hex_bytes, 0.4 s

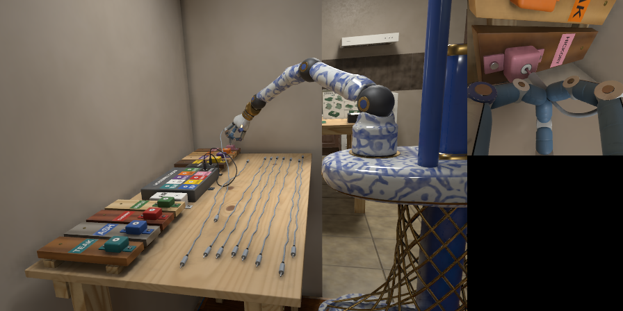R -37 297 1666, -60 73 34, -61 -69 40, 2, tips 0 -7 130, 10 4 133, -9 4 133. Base. Camera 395, -1 23 97, 100 6 0

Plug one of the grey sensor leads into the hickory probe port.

8047D7816800800800FFF800800800800800800800800800800800800
